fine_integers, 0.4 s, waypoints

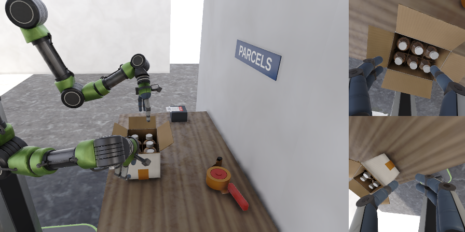R 467 -190 218, 0 43 -90, -50 -79 -37, 35, tips 0 -27 145, 12 26 147, -12 26 146. L 529 163 265, 0 1 -100, 21 -98 -1, 100, tips 0 59 146, 12 -58 147, -12 -58 147. Base. Camera 526 -869 744, 13 89 -43, 99 -13 3
46677,-18999,21815,-26222,6952,1585,3512,0,-2664,14483,1151,2558,14690,-1151,2557,14644,52908,16314,26547,-31147,-3338,-44,9976,0,5884,14595,1151,-5792,14670,-1151,-5812,14676,0,0,0

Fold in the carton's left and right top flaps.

46863,-18290,21881,-26310,6983,1578,3504,0,-2660,14488,1151,2547,14695,-1152,2510,14638,53148,17040,26324,-31235,-3343,7,10035,0,5910,14591,1151,-5849,14644,-1152,-5848,14671,2204,7912,-28
